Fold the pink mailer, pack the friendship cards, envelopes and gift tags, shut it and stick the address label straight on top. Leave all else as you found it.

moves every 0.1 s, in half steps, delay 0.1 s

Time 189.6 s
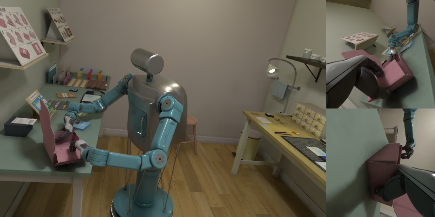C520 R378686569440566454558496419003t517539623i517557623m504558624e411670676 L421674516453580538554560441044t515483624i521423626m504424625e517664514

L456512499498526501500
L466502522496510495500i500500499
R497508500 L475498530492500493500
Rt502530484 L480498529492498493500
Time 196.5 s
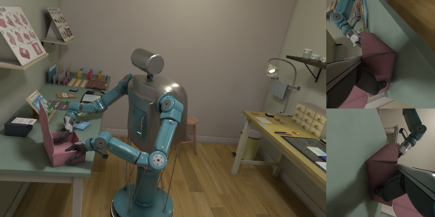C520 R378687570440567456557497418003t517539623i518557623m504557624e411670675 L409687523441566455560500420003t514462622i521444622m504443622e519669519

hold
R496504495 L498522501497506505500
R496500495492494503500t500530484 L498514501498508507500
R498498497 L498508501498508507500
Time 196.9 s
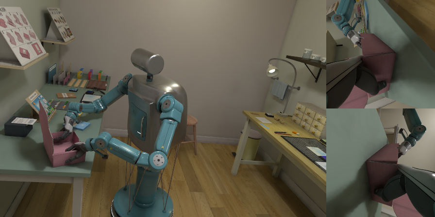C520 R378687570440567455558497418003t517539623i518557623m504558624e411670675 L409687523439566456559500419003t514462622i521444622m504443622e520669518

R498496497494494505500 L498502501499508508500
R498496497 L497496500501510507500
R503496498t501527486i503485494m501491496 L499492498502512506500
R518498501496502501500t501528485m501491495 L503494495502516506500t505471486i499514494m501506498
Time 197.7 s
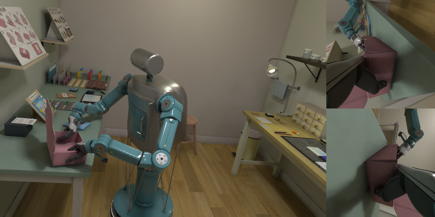C520 R384685570436564457553496415003t516539623i518557623m504557624e415673677 L411685521431564467545503411003t515462622i521444623m505444623e523664513

R514502499
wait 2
Rt501523490i502486494m500493497 Lt503476490i499513494m500506497
Rt500508497i501496498m500497499 Lt501492497i500504498m500502499
Rt500499500i500501500m500501500 Lt500501500i500499500m500499500
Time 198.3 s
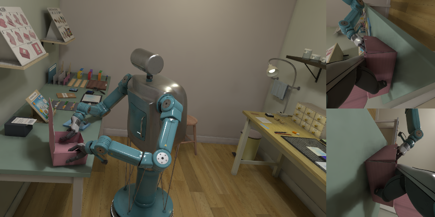C520 R386685571435564460550496413004t516538623i519557623m504557624e417675676 L412685520430564469542503409003t515462623i521444623m504444623e524663512

Lt500501500i500499500m500499500
Rt500499499i499502500m500502499 Lt500501500i500498500m500498500
Rt500499499i499502500m500503500 Lt500501499i500498500m500498500
Rt499495500i499505500m500505500 Lt500504499i500495500m500495500
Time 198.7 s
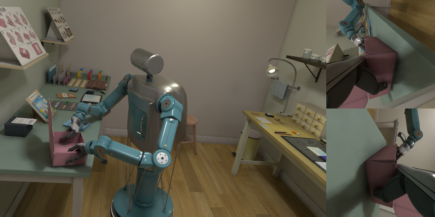C520 R386685570435564459550495413010t516535623i518560624m504560624e418675676 L411685521429564470542504409010t514466623i521441624m504441624e524663512

Rt499494501i501508501m500506501 Lt501505500i500493501m500493501
Rt499494501i502509501m500504501 Lt501506501i500492501m500493501
Rt499497501i503507501 Lt501503501i500494501m500497501
R500498500i503504501 L502498499t500501501
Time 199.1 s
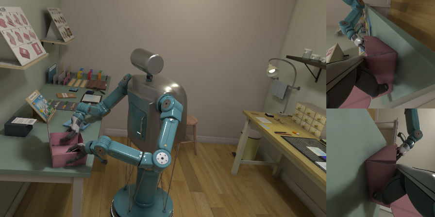C520 R386685570436565459550495414024t515529624i519570625m504566625e418675676 L411685521429564470542504409024t515472623i521431625m504434624e524663512

R500484500502500499500i503502501 L502484499502500496500
R498466501504500492500i501498500 L502466499504500492500
R498456501509500483500 L499456498509500483500i500502500
R498456501514500473500i499496499m500498499 L500456500514500473500
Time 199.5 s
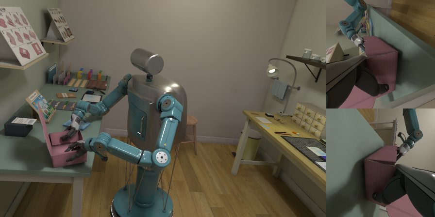C520 R386681570438568460550495413026t515528624i522572626m504567626e416674675 L412681521432568471542504409026t515472624i521428626m504433625e522661511

R500456500518500468500i500496500m500499500 L500456500518500468500i500504500
R498456501518500468500i500496500 L500456500518500468500
R498456501518500468500i500496499 L502456499518500468500i500505499
R498460501516500469500i499496499 L502460499516500469500
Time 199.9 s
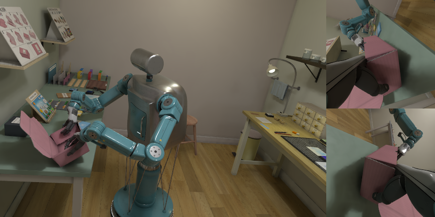C520 R387672571455584470549494413025t515528624i521570626m504566625e408667667 L412672521450584480543505410025t515472624i521430626m504434625e513654508

R500474500509500480500 L499474498509500480500i500504499
Ri500497500 L500490500i499504499
Ri501500500 Li500501500
hold
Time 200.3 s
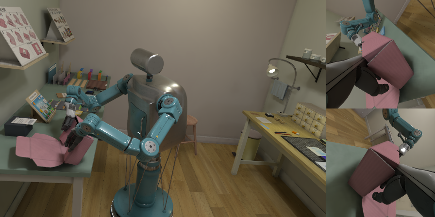C520 R387668571466591474548493413023t515528624i521567625m504566625e404662662 L413667521460591485544505410023t515472624i521434625m504434625e506648507

Ri500499500
hold
R501500502
L501502502
R501500502
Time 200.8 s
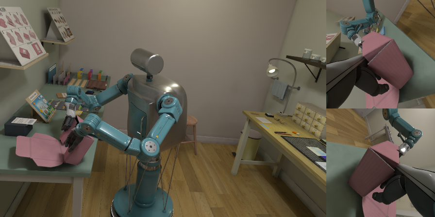C520 R388668571466591474548493413023t515528624i521566625m504566625e404662662 L413667521460590485544505410023t515472624i521434625m504434625e506648507

hold
R500500500
hold
Re494494502
Re480478516 L500500500
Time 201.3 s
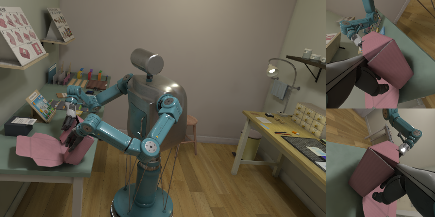C520 R388667571466591474548493413023t515528624i521566625m504566625e404662662 L413668521460590485544505410023t515472624i521434625m504434625e506648507

Re470462527
R500500500e468454531 Li500499501
R500500500500500500500e470454527
Re481468518
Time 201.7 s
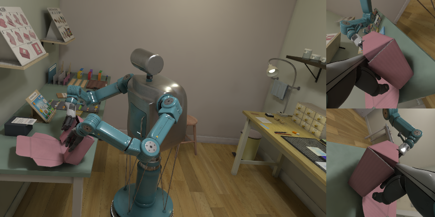C520 R388667571466590475548494412023t515528624i521566625m504566625e399655667 L413667521460590485544505410024t515472624i521433626m504434625e506648507

hold
hold
hold
R500498503500500484500t500495500i500505500m500505500 L502498499514502492500t500505500i500495499m500495500
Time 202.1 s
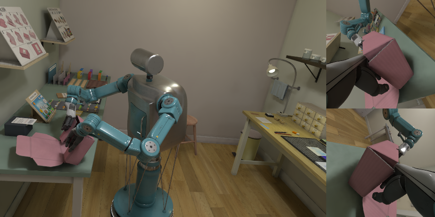C520 R388667571466590475548494412023t515528624i521566625m504566625e396651669 L413667521460590485544505410024t515472624i521433626m504434625e506648507

R501496504502500470500t500489500i500512500m500510500 L505496496528502483500t500511500i500488499m500490500
R499494506501498463500t500486500i500515500m500514500 L503494495532502479500t500514500i500484499m500487500
R499492506501498463500i500510500m500510500 L505494496531502478500t500510500i500490500
R501492507501500463500 L508494497531500478500
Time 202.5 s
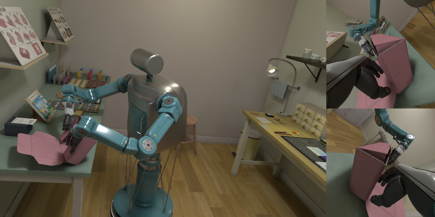C520 R389667572485596475546484413046t515517624i521578625m504577626e396651668 L414667521471596503544516411047t515483624i521420625m504423625e502647507

R501494507501500463500 L506494498531500478500
R504496505500500462500 L507494499532500479500i500501500
R507496505500502462500 L508492501531498481500
R509494505500504462500 L511494504531498481500
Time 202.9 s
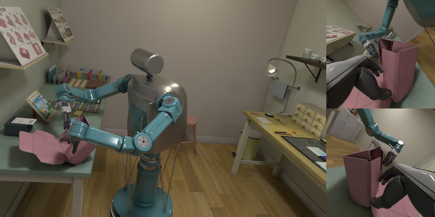C520 R390665574512596475540472413052t515514624i521580625m504580626e396651667 L417665522487596525547528416052t515486624i521419625m504420625e496644509

R511494507498504463500 L511494507532496479500i500501500
R511496507498504463500 L511496507532496479500
R512496506498504463500 L512496506531496481500
R514496504498504463500 L512496506531496481500
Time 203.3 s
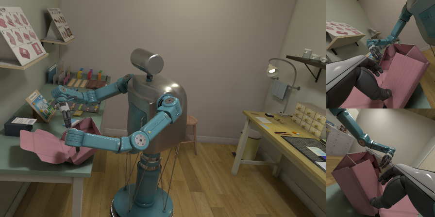C520 R393664575537589473528461412052t515514624i521580625m504580626e398654667 L419664524500589546554539426052t515487624i521420625m504420625e493643511

R512496506500504464500 L511496507531496481500
R507498505500502477500 L507498505518498488500
hold
hold
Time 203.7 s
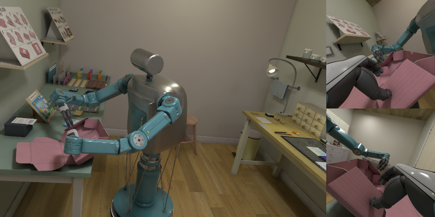C520 R396663576554579471518456412052t515513624i521580625m504580626e400657667 L422663525508579560560545434052t515487624i521420625m504420625e491643512

L500500500500500500500
R502500499501498502500t500504500i500497500m500497500 L500500500499502498500t500497500i500503500m500502500
R507502502511492507500t500507500i500495500m500495500 L504502502491508495500t500495500i500505500m500505500
R509506505520486512500m500495500 L509504505480512491500t500495500i500505500
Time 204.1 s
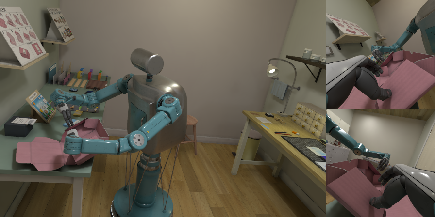C520 R396663576554580473519457412049t515515624i521579625m504579626e400657666 L422663525509580559560543433049t515486624i521421625m504421625e490643513

R511506507524484514500t500505500i500495500m500495500 L513506507474516487500t500496500i500505500m500505500
R513506507527484514500t500504500i500496500m500495500 L515506506473518486500t500496500i500505500m500505500
R510506510527484514500t500504500i500496500m500495500 L514508504474516487500t500496500i500505500
R507508509524484514500t500504500i500496500m500495500 L513508500476514489500t500496500i500504500m500504500
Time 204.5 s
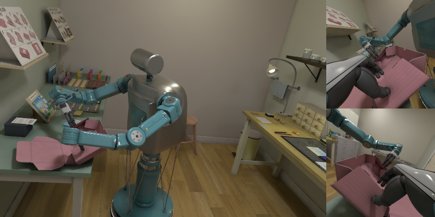C520 R399664578547588494533476409036t515521624i521573625m504572626e397652662 L425665526523588542554525420037t515480624i521428625m504428625e488640513

R504510512522486511500t500504500i500496500m500495500 L513510497477512487500t500496500i500504500m500504500e493480498
R502510512520490509500t500504500i500496500m500495500 L510510497480512488500t500496500i500504500m500504500e492480499
R502510512519492511500t500504500i500496500m500494500 L511510494481510489500t500496500i500504500m500504500
R500510513517492509500t500504500i500496500m500494500 L509510493483508491500t500496500i500505500m500504500
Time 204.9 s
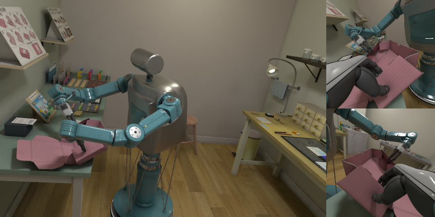C520 R399667581540591512543493410026t515526624i521568625m504566626e395647658 L428667525533591525548507412028t515476624i521433625m504432625e487636512

R497506515513492507500t500504500i500496500m500494500 L510506490487506493500t500496500i500504500m500504500e499484496
R494504515509494505500t500504500i500496500m500494500 L510502487491506495500t500496500i500505500m500504500e501482494
R492502516508496504500t500504500i500496500m500494500 L510502484492504496500t500496500i500505500m500505500e501486494
R492502516508496504500t500505500i500496500m500494500 L510502484492504496500t500496500i500505500m500505500
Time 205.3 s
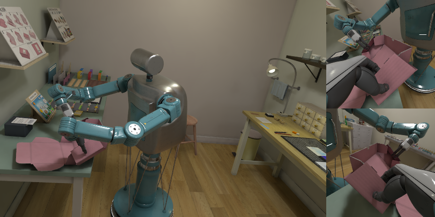C520 R398668585535591523547504412015t515531624i521563625m504558626e394644656 L430668522538591515544496410018t515471624i521438625m504437625e486633512

R492500516t500505500i500496500m500494500 L509502485t500496500i500505500m500505500
R494502515t500505500i500495500m500495499 L509502485t500495500i500505500m500505500
R494502515t500505500i500495500m500499499 L509502485t500495500i500505500m500505500e507492492
R493500513t500500499i500495500 L507502487t500495500i500506500m500505500e508488491
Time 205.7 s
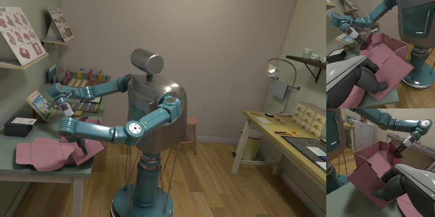C520 R397668588533591526548507413005t515535625i521558625m504553626e394644658 L432668519540591512542493410007t516466624i521444626m504444625e486632511

R491500515i500495500 L507500487t499495500i500505500m500505500
R493502513t500499500i500495500 L507500487501500502500t499497500m500501500
R496500508t501508498i500496498m500497499 Lt501486495i499509496m501504498
R500500503t502523492i499488494m500493496 Lt503473487i498518491m501508495
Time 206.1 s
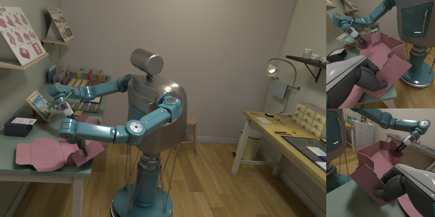C520 R395668591533591525548507413003t515535624i521553626m504554625e393644660 L434668516539591512543494410001t515463625i521448626m504447626e488630510

Rt504534483i498481489m501489494 Lt505464480i498524486m501512493
Rt505534482i498479488m501487493 Lt505466481
Ri498479488 Lt505466481i497525486m500513493
R500500500498502501500 L502500499
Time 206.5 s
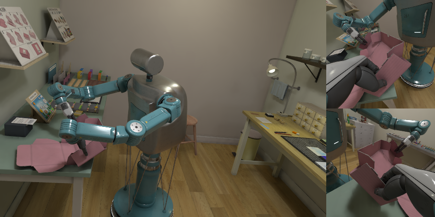C520 R395668591533591526548507413000t515540623i521552624m504553625e393644660 L434669516539591512543494410000t515460623i521449625m504447625e488630510

R502496503492502509500 L503496500497498510500
R504492505485502517500e496498537 L506492501493498521500
R506488508482500522500 L510490500491498527500
R505488506482502525500 L508488501491498530500
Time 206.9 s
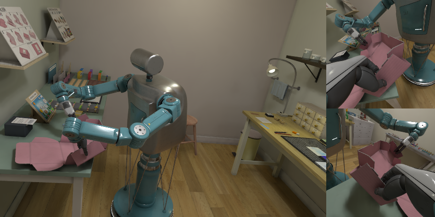C520 R396668592525595519547505412000t515540623i521552624m503553625e393644664 L434668516530595510544495410000t515460623i521449625m501448625e492631507

R497492500480502523500 L499492498492498529500
R489494493478502520500 L489494496494498531500
R487496490478500520500 L483496495495498529500
R486498488478500520500 L482496494495500529500
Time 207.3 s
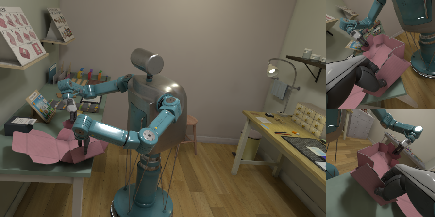C520 R394666591509600504546500411000t515540623i521552624m503553625e393645672 L433666515508600505545501411000t515460624i521449625m501448625e503634503

R480498485477500516500 L477498493498500530500
R474498480474500513500 L470498491504500530500
R474498477473500511500 L465498492505502529500
R474498477472498510500 L465498492507502528500
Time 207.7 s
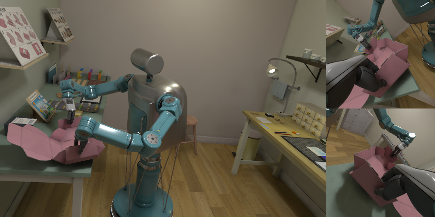C520 R389666587497599487546490412000t515540623i521552624m503552625e394647675 L426666514487599506544511411000t515460624i521449625m501448625e507637502

R477496477473498501500 L467496493514502524500
R478494476474496493500t504532482m502486492 L469492494522504518500
R481492477473496488500 L469492497525506516500m504513492
R483492478473496486500 L473494498527506514500
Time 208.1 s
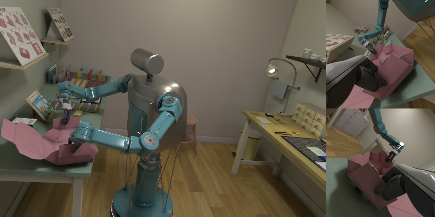C520 R384664581498595468548473417000t515541623i521552625m505553625e396650676 L419664513473595518539528412000t515460623i521449625m501448625e504640504

R490496485473494486500 L481496502527504514500
R498500488473494486500 L489500506527504514500
R504504492473494486500 L493504508527506514500
R505504491473494486500 L496504508527506514500
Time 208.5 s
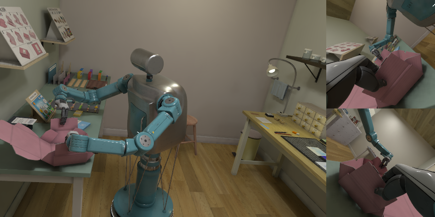C520 R383663577508586450547453426000t516541623i521553625m507553625e399655675 L415663514464586537532548419000t515460623i521449625m501448624e498642507

R505506491473496486500 L495506509524506514500
R507506489473496486500t503531484 L493508511524504514500
R507508487473494486500 L493508513527504514500
R507510487474494487500 L493510513526506513500
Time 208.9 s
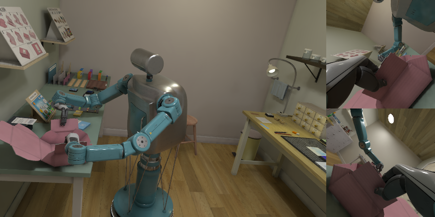C520 R384664575518574435544435438000t516541623i521553625m507552625e403662673 L414664517458574553524565428000t515460623i521449625m501449624e494644511

R503504495496498498500 L497504505504502502500
R498498507519502511500 L503496495481496489500t504466482i498526486
R496492514531506516500 L510492490469494484500e537490473
R494492515534506517500 L510492487466494483500
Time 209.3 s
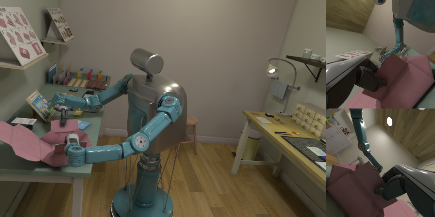C520 R384664575517575436545437437000t516541623i521553625m507552625e404663672 L414665517459575552525564427000t515460623i521448625m502449624e493645512

R493492513534506517500 L507492487466494483500
R493494513532506518500 L506494485469494484500
R491506520528506516500 L511504478473494486500
R485520530523506513500 L516520472476494489500
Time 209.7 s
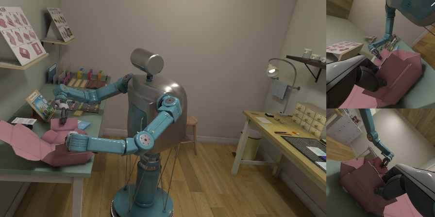C520 R382664578505590456548459422000t516541623i521553625m507552625e399655675 L416664513467589531534541416000t515460624i521449625m502449624e498641507

R482530535522504511500 L519530467478494489500
R482530532519504511500m498486491 L518532465481496489500
R489522522512502506500 L513520477487498493500
L504508492
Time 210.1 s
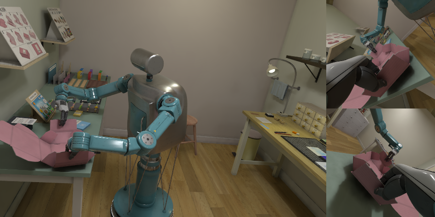C520 R379670586496595470548475416000t516540623i521552624m505551624e397652678 L419670506473595516540526412000t515461624i521449625m502449624e501639505

R498500504503500500500t504533482i498480489m501488493
R498498501
hold
Rm497487493
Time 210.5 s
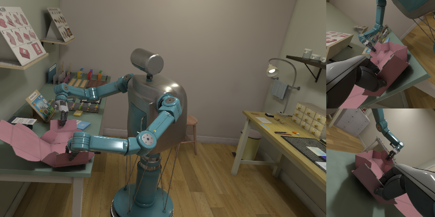C520 R378670586496596471548476415000t517540624i522551624m508551624e397651679 L420671505474595515540524412000t515461624i521449625m502449624e501639505

hold
hold
R502498499
hold
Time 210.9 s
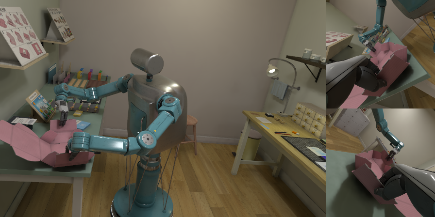C520 R378670586496596471548476415000t516540624i522551624m505551624e397651679 L420671505474595515540524412000t515461624i521449625m502449624e501639505

hold
hold
R500506500 L500504500t501480491i499515493m503508496
R500510500 L500508500t500498500i500501500m500501500
L500508500t500501500i501499500m499499500
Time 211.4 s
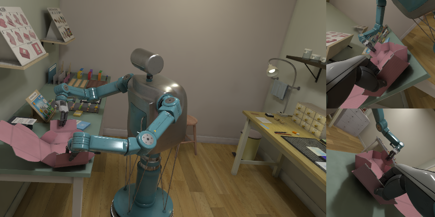C520 R379671586496596471548476415000t516540624i522551624m505551624e397651678 L420671505474595515540524412000t515461624i519449625m503449624e501639505

R500502500 L500502500t500501500i501499500m499498500
Re498496507 Lt500501499i500498499
Ri497481490m500488493 L500496500t500501499i500497499m500497499
L502490499t501507500i500489500m500491500
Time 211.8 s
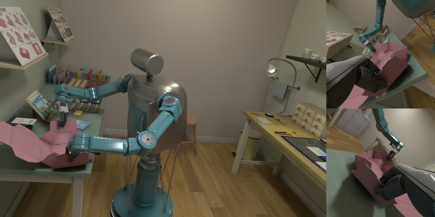C520 R379672586496596471548476415000t516540624i522551624m505551624e397651679 L420672505474595515540524412002t515464624i520447625m502447624e501640505

L502480499t500512500i500484500m500486501
Rm502490494 L502468499t500516500i500482500m501484501
L500454497t500517500i500483500m501483501
L500446500499496498500t500518500i501483500m502481500
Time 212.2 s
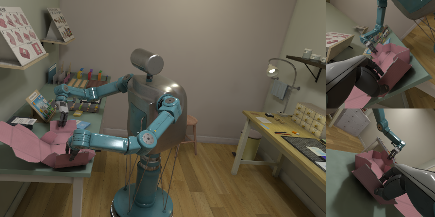C520 R379672586497596471548476416000t516540624i522551624m502551624e397651679 L420667505474595514540524412032t515477624i520429625m502431625e501638504

L498448504500492497500t500516500i501485500m502483500
L492464519499482493500t500510500e514486492
L487484531498472488500i500495500
L484496538500466487500
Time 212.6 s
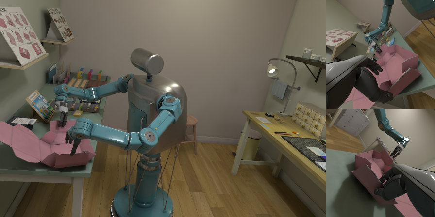C520 R379672586497596471548476415000t516540624i522551624m502551624e397651679 L419657507476597511549522416067t515494624i521412625m504413625e502634503

L484502538500466487500
L482502538500466487500
L482502538500466487500
L482502538501466489500
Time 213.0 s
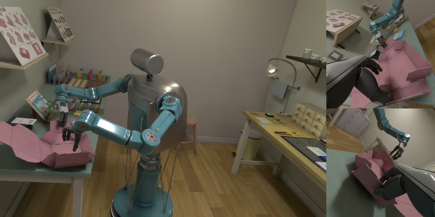C520 R379672586497596471548476415000t516540624i522551624m502551624e397651679 L416658515484599505570515431069t515495624i521412625m504412625e505635502

L483504539501466489500
L483506539500466487500
L481512541500466487500
L478524546498466488500
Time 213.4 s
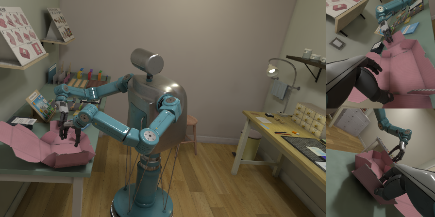C520 R379672586496596471548476415000t516540624i522551624m502551624e397651679 L412659523492600502586508450069t515495624i521411625m504412625e504635502

L476540550500468490500
L477562549499478493500e477518516
Rt503534481m503489493 L478582543502488496500
R500500500498500501500 L478590540502496499500
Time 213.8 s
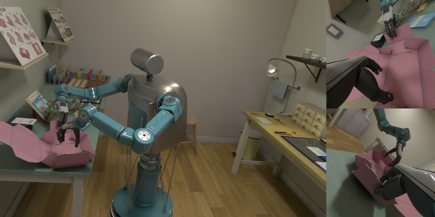C520 R379672586496596471548476415000t516540624i522551624m502551624e397651679 L408669533499600500595501468069t515495624i521411625m504412625e499637505

L480590536
L488576527
L494560515
L497548505
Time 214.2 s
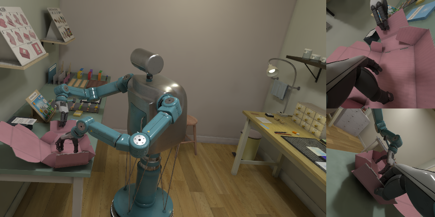C520 R379672586496596471548476416000t516540623i522552624m506551624e397651679 L405687540499600501595501469069t515495624i521411625m504412625e496645510

L498538501
L500524500
Lt501497500
Lt501496501
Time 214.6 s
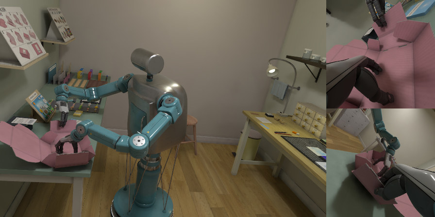C520 R379672586496595471548476416000t516540623i522552624m506551624e397651679 L404690541499600500595501469071t514498624i521411625m504412625e495647512

L506524498t501495501m500499501
hold
Rt502526487i498485493m499491495 Lt501494501
Rt500509497i499495498m500497499 Lm500499501
Rt499500500i498501500m500501500 Lt502493501
Rt499500500i497502500m501502500
